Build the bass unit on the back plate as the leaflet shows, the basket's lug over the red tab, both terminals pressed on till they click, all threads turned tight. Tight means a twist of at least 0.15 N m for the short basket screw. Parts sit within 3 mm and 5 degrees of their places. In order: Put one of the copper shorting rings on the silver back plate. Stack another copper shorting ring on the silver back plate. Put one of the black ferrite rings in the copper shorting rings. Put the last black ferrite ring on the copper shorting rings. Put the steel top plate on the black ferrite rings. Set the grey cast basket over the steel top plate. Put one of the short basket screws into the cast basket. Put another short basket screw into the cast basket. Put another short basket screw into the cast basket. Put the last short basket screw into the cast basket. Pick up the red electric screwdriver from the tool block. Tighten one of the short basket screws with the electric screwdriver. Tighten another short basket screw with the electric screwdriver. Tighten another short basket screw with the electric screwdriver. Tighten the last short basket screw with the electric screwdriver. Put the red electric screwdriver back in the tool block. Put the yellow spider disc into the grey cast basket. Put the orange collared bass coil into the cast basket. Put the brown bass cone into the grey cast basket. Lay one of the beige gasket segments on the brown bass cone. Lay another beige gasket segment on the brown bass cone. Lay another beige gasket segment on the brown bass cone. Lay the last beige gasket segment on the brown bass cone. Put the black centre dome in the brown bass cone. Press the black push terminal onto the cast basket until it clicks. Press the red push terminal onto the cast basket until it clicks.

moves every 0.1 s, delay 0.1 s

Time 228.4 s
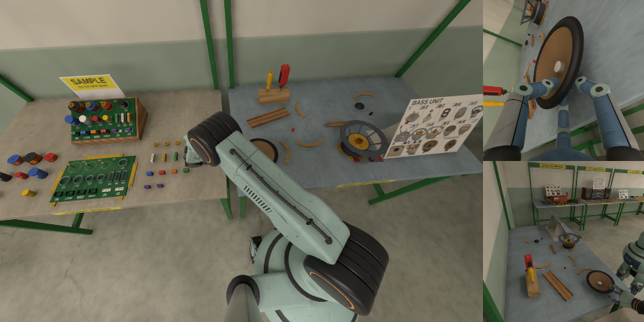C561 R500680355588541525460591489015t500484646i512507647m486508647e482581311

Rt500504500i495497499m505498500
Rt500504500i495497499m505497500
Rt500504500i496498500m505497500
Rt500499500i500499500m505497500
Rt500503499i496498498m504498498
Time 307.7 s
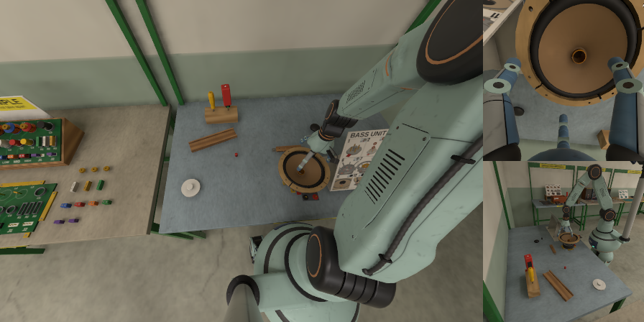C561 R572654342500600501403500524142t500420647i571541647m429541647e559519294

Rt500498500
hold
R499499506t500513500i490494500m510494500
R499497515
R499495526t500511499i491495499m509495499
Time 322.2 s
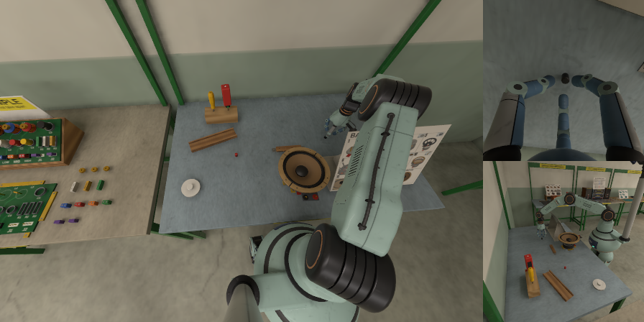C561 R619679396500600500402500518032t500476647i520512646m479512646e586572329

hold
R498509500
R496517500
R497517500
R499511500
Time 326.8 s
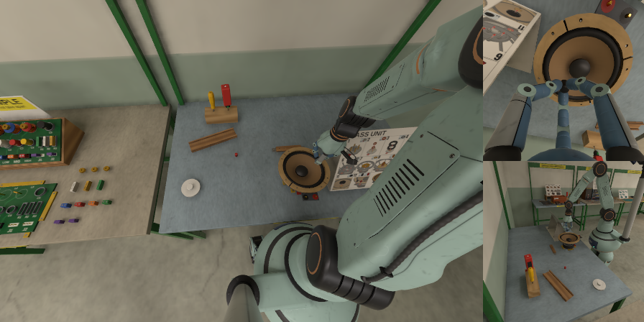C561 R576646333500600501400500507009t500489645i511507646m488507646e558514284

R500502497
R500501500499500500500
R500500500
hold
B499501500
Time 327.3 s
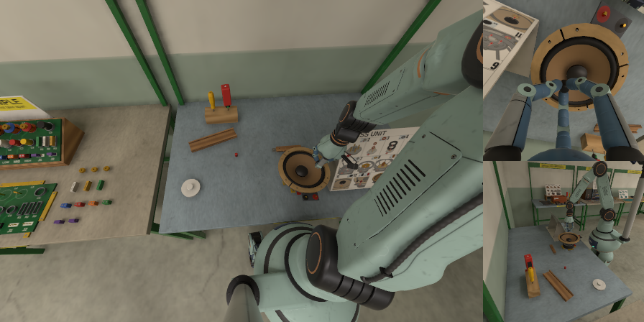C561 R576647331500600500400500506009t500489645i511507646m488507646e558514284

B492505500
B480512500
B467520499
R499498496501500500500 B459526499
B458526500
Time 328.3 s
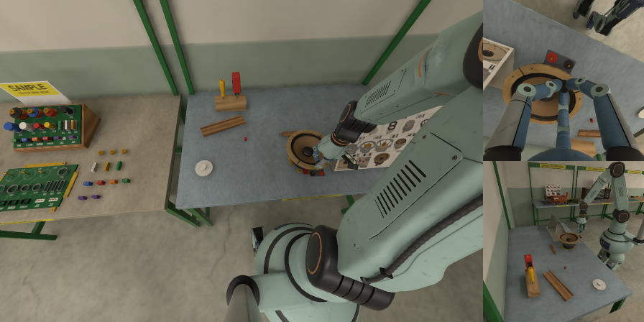C561 R577646332500600501400500506009t500489645i512507646m488507646e559514285

hold
hold
hold
hold
hold
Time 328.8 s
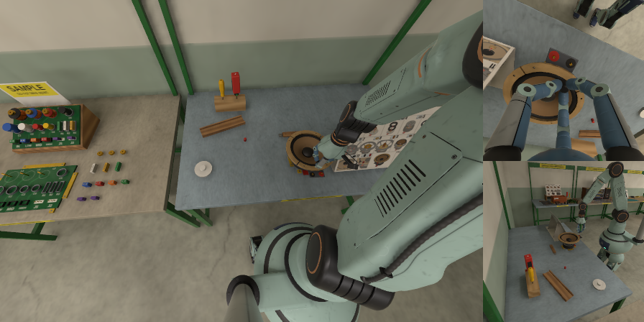C561 R576647332500600500400500506009t500489645i511507646m488507646e558514284

R499502495500490500500i474488481m527488481
R497504489500480500500
R497505488500476500500
R497506489500475500500
R498508492500479500500
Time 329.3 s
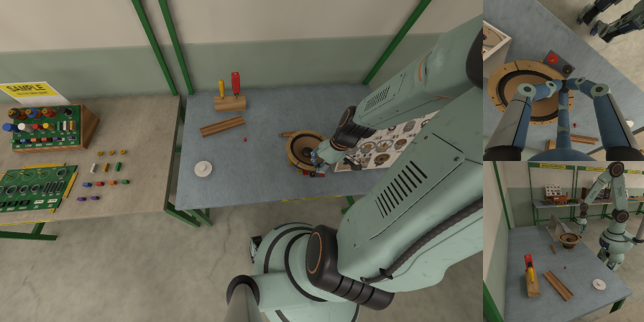C561 R575649327500600500404500473009t500489645i511507646m488507646e558513283

R499509495500485500500
R500507498500492500500
hold
hold
hold
R500506500500500501500
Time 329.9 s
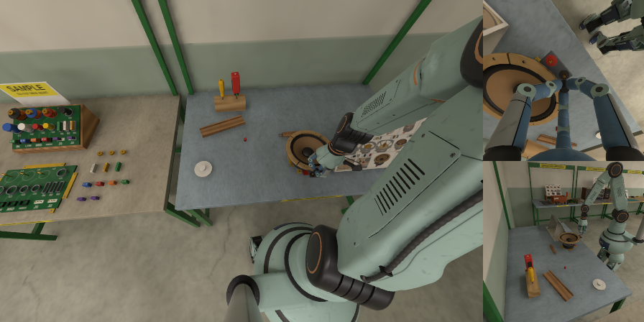C561 R575652326500600500409500460009t500489645i511507646m488507646e559514284

R501512500
R501511500499500501500
R500507499
hold
R500501500
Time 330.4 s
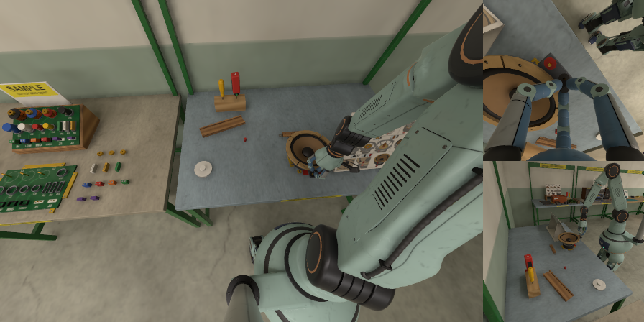C561 R575656325498600499409498459009t500489645i511507646m488507646e561516288

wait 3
Rt500516491i473489481m527489481
R500501500
R500503500
R500505500
R500506500
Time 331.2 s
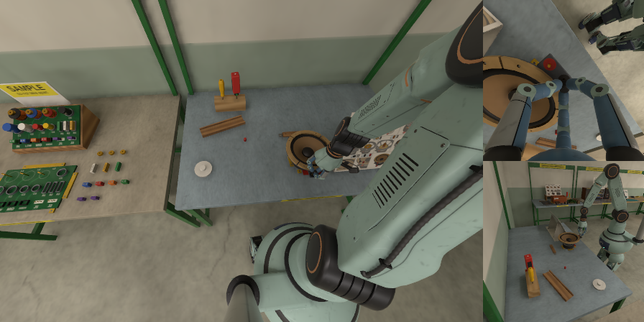C561 R575657326499600499409498459009t500489645i511507646m488507646e561517290

R500506500
R500505500
R500504500
hold
hold
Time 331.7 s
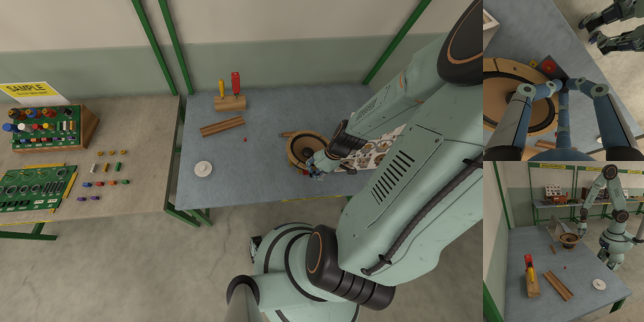C561 R575660326499600499409498459009t500489645i511507646m488507646e562518292

hold
R500502499
R500503500
R500504500
R500505500
R500506500
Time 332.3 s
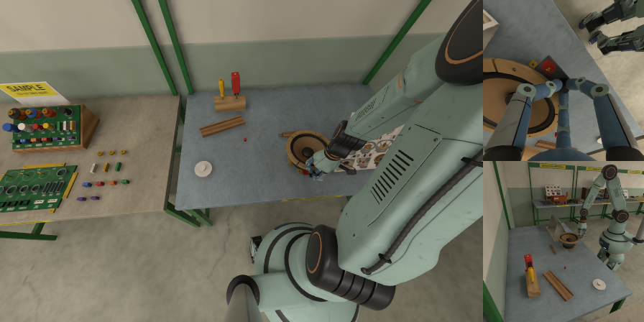C561 R575660326499600499409498459009t500489645i511507645m488507645e562519293

hold
hold
hold
R500502499
R500500499
R500498499
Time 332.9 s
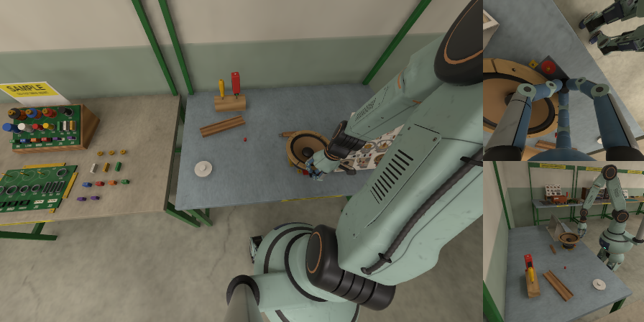C561 R575660326499600499409498459009t500489645i511507645m488507645e562519293

R500497499
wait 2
Rt500508496i486494492m515494492
R500499499t500500499i499500500m501500500
Rt500498500i502501500m498501500
Rt500496500i503502500m497502500
hold
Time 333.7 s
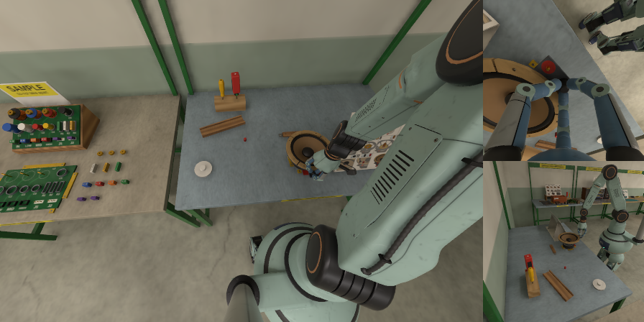C561 R575660325499600499409498459014t500487646i513508646m485508646e562518292

hold
hold
Rt500498500i501500500
Rt500497500i501500500
Rt500497501i502500501
Rm499500501
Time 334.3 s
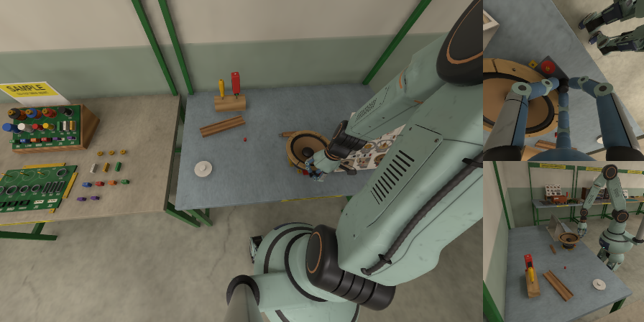C561 R575660325499600499409498459020t500482646i515509646m484509646e562518292

R500494500
R500484500m499500500
R499478502t500495500i504503500m496503500
R496480504
R488485511
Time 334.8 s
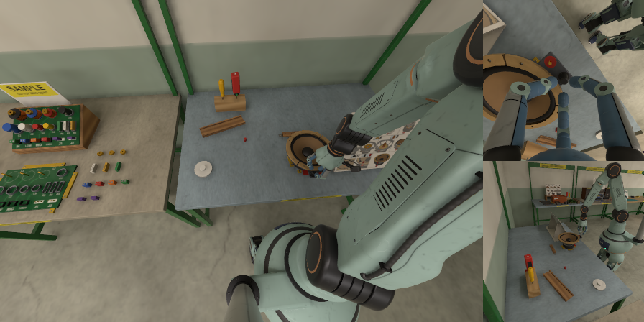C561 R575652326499600500409499459028t500477647i519511647m481511647e559514285

R477491521500499500500i502501500
R468496530m499500500
R462500535500499500500
R460503536500499500500
R460506537500498501500
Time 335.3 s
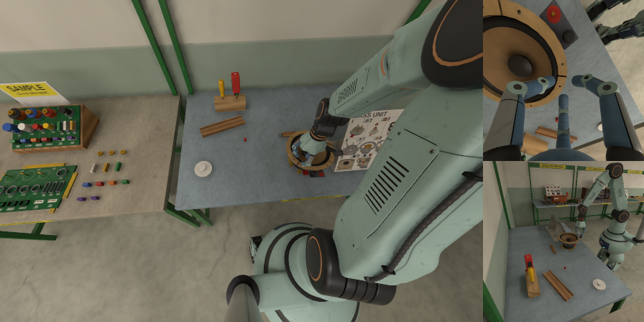C561 R557650342500600499409499458032t500476647i521512647m479512647e552517291

R461508536501498501500
R460509537
R460509536501499500500
R460511536500498500500
R461512536500498501500
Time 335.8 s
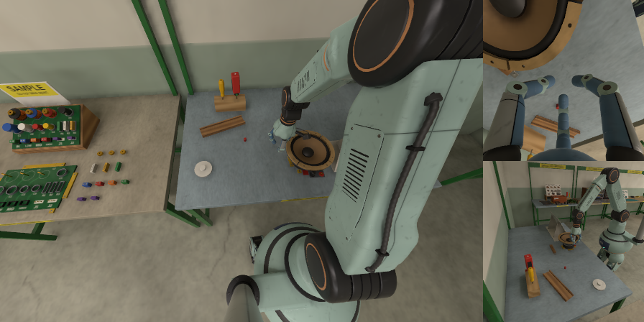C561 R535654362500600499411500455032t500476647i521512647m479512647e542526306

R462514536501498501500
R461515536
R462516535501499500500
R463519534501498500500
R463522534
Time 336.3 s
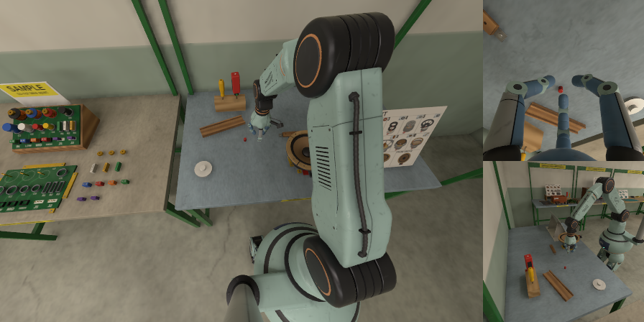C561 R514663381500600499412500452032t500476647i521512647m479512647e531542319

R467525530501499501500
R475528524
R484526515
R493523507501499500500
R499516502
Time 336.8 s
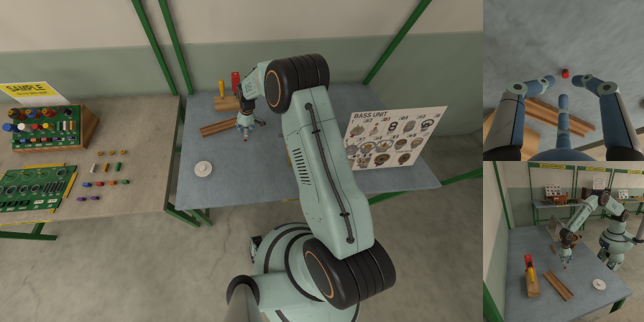C561 R502676391500600499413500451032t500476647i521512647m479512647e524559328

hold
hold
hold
R500506497
R499512495
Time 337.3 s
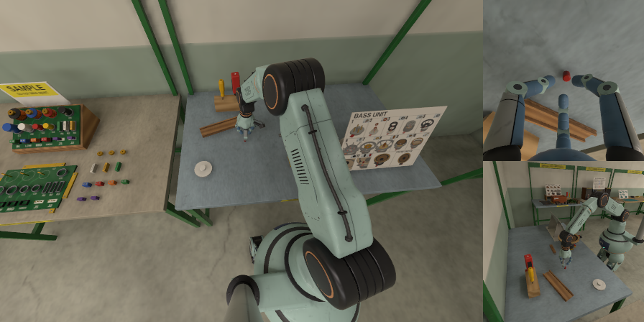C561 R502679391500600500413500451032t500476647i521512647m479512647e524560329

R499514496
R500512497
R500509499
R500507500
R500504500
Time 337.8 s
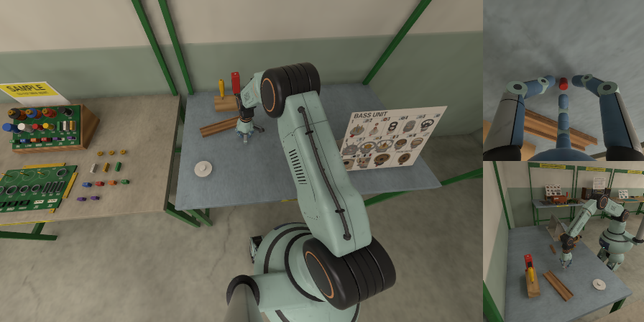C561 R502685390500600500413500451032t500476647i521512647m479512647e523563330

hold
hold
Rt500505500i495497500m505497500
hold
Rt500505500m505497500
Rt500505500i495497500m505497500
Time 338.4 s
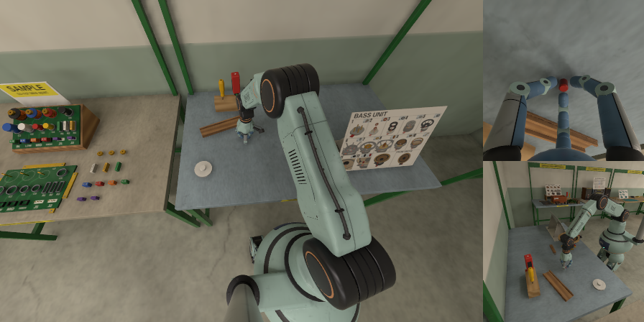C561 R502685390500600500413500451022t500481647i516510647m483509647e523563330

Rt500505500i495497500m505497500
Rt500505500i495497500m505497500
Rt500505500i495497500m505497500
Rt500503498i495497497m506497497
Rt500511494i485491490m515491490
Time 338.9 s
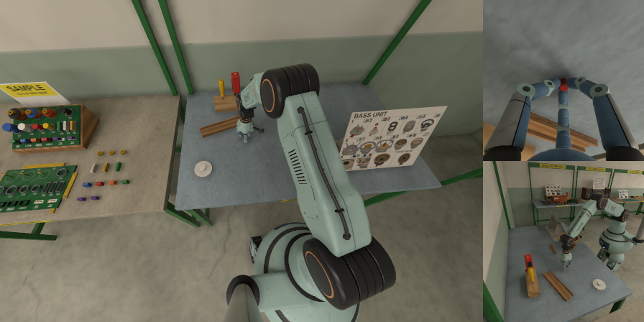C561 R502685390500600500413500451013t500486647i512507648m488507648e523563330

Rt500518489i476486482m524486482
Rt500521488i474485481m526486481
Rt500520488i476486482
hold
hold
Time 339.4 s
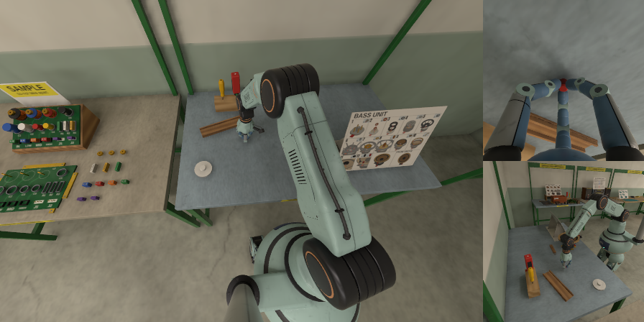C561 R502685390500600500413500451009t500487646i510507646m489506646e523563330

R500493500t500519489
R502484498
R510474492
R519468486
R528467479500499500500
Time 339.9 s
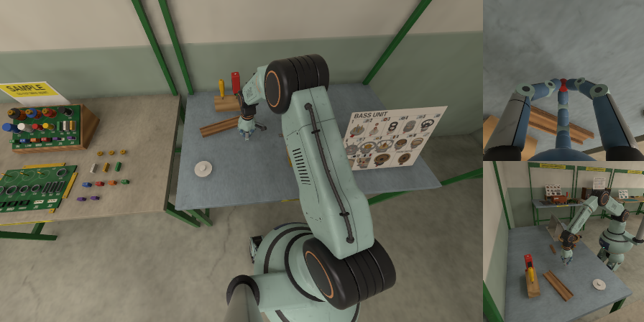C561 R506675387500600500413500451009t500487646i510507646m489506646e526553325

R534470473500498500500
R537473471499498500500
R538475470499498500500
R539477470499498500500i477484482m526487481
R540479469
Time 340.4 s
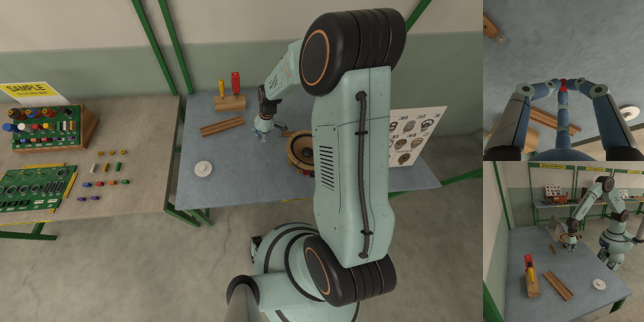C561 R524661373499600501415500448009t500487646i510507646m489506646e535537316

R540481469499498499500
R540482469
R541483468499498500500
R542485468499498500500
R542486468499498499500
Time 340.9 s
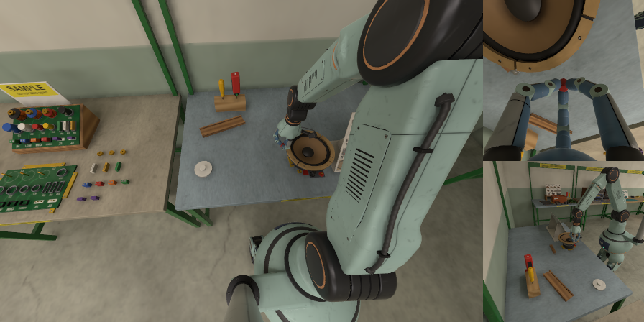C561 R548651354499600501417500445009t500487646i511506646m489506646e549521298

R541487468499498499500
R541489467500498499500
R542491467500498499500
R543494467
R542498468499499500500
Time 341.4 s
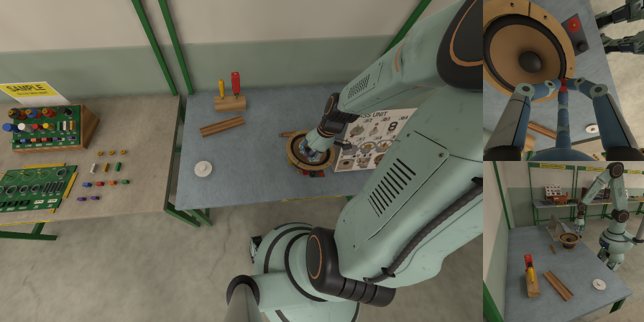C561 R571645336499600501419500442009t500487646i511506646m489506646e556514284

R537504472499499500500
R529509478499498499500
R518513487
R508515494
R503510498
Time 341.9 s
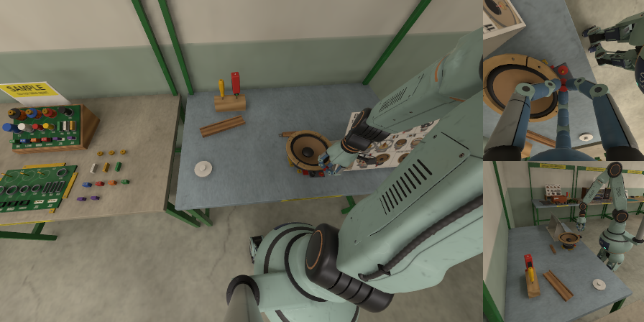C561 R584650326499600500420500440009t500487646i511506646m489506646e562514284

hold
hold
hold
R500507501
R500513501
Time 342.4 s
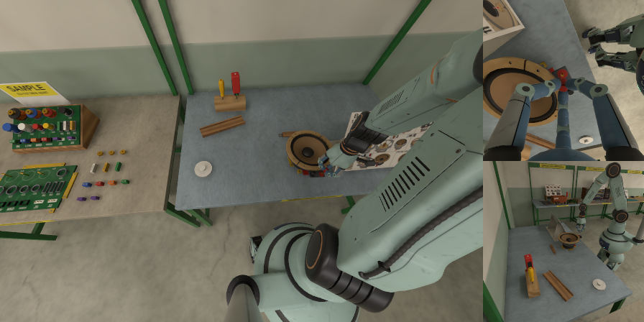C561 R585652326500600500420500440009t500487646i511506646m489506646e563515286

R500512501500500501500
R500508500i478484483m527488481
hold
R500501500
hold
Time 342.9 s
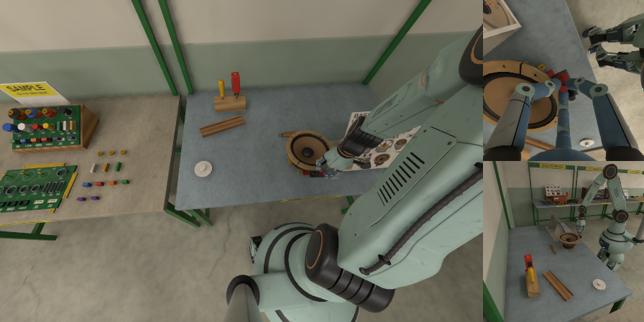C561 R585656326499600500420499440009t500487646i511506646m489506646e565517289

hold
R500501500
R500503500
R500505500
R500505500
R500505500
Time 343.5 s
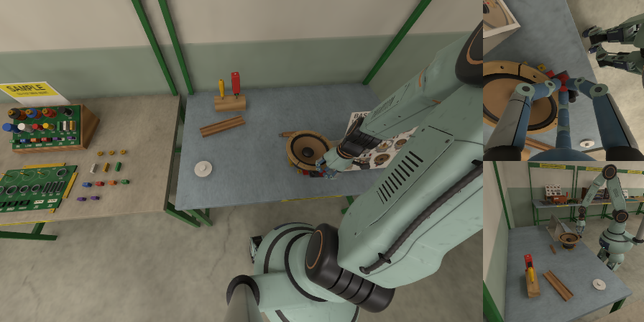C561 R585658326499600500420499440009t500487646i511506646m489506646e566518290

R500505500
R500504500
hold
hold
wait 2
R500502500
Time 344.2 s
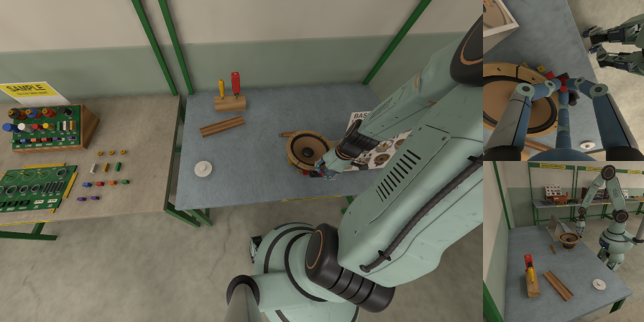C561 R585659326499600500420499440009t500487646i511506646m489506646e566519292

R500504500
R500505500
R500506500
R500506500
R500506500
